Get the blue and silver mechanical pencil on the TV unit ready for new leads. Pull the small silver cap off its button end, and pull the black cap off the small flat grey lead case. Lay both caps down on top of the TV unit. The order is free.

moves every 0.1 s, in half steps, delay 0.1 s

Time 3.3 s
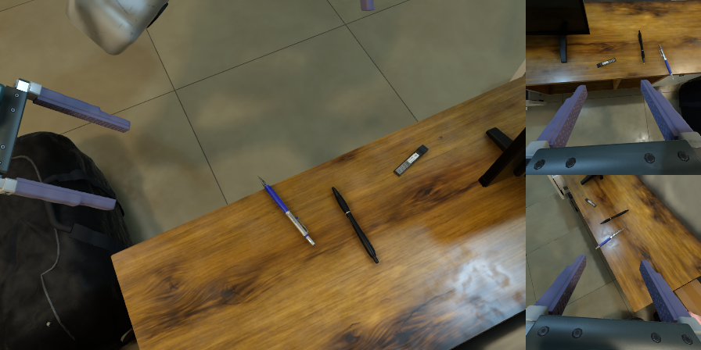C563 R456610314572569505490518402080e372604323 L541611375515581443409488460080e517600447

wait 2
Le502514487
Le503522477
R500500500500500500460 L501500498500498500460e503522475
R504504500497498501460 L501506494503494504460e507512481
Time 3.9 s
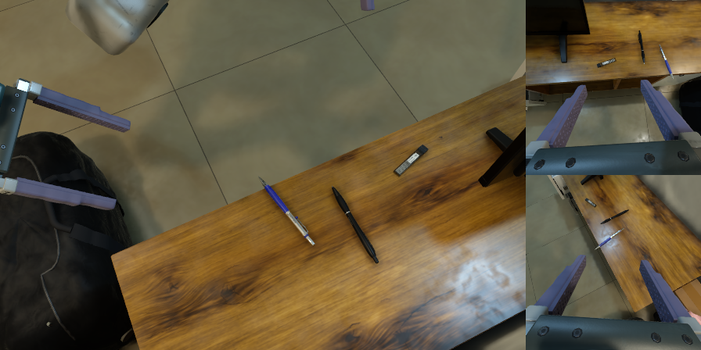C563 R456610314572569505490518402080e372604323 L541611375515581443409488460080e517603445

R513508502497496501460 L503514490505486507464
R523514503495492502468 L505526480509474513500
R533520505490488502500 L507536472514462518500
R542528505485482504500 L507542463515454519500e544470475
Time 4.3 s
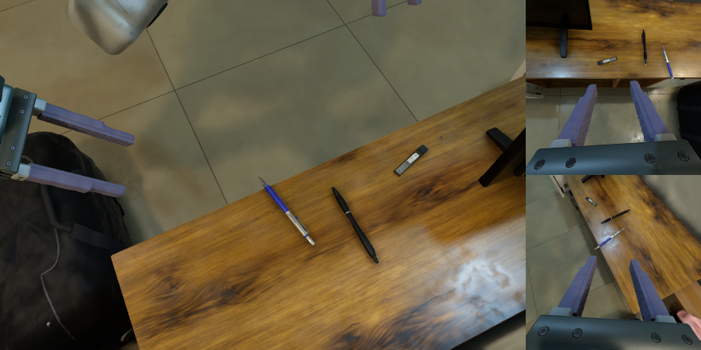C563 R458611314571570506492516402045e374604323 L541614372516583447414486451044e520603442

R550532507484480505500 L508544461515450519500
R555534507484478505500 L508546461514448516500
R554536509484478505500 L507546463515450514500
R547532508485480504500 L505538467513456511500
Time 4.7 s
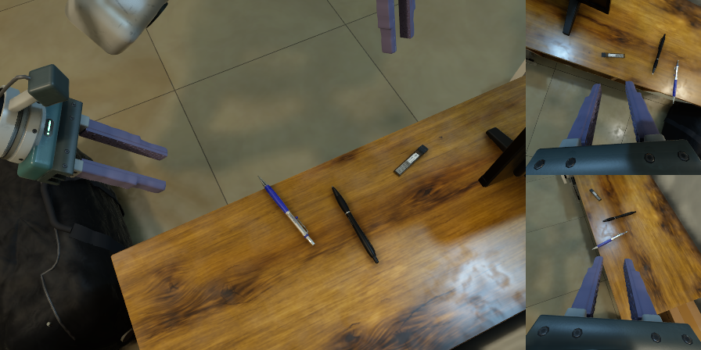C563 R466616315568573507503507400031e383605321 L543621366519590461434483427035e529595436

R538524505487484503500 L506530474508464506500
R531520504490486502500 L503526479506468505500
R533522505490486502500 L505528480506466505500e513508451
R541526507489482504500 L507534472508460506500e501550431
